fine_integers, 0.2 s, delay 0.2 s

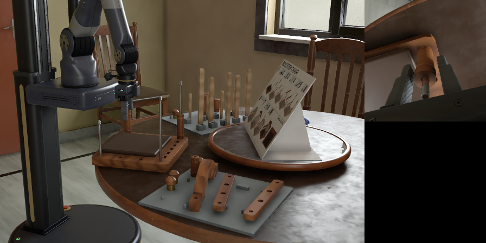R 345 -108 98, 0 0 -100, -16 99 0, 36. Base. Camera 1184 -1518 535, -39 88 -27, 91 40 1
34510,-10841,9834,2574,-31274,16,3556,0,0,0

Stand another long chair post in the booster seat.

34586,-10557,15067,2710,-31267,26,4056,-8,-17,2
